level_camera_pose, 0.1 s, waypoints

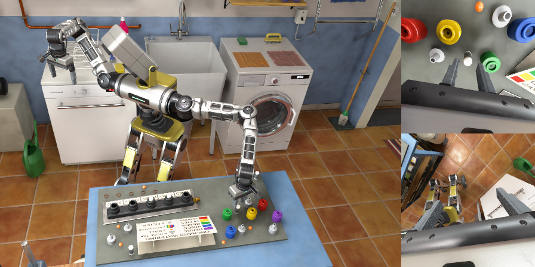R -566 898 1383, 0 100 0, -90 0 44, 110. L 271 1234 974, 0 100 0, -86 0 -51, 35. Base. Camera 1316, 5 65 76, 100 -8 0
R359724596500600500410500544110 L568808493500600500414500449035 B500500500

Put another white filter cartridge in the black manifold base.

L568813493500600500414500449035
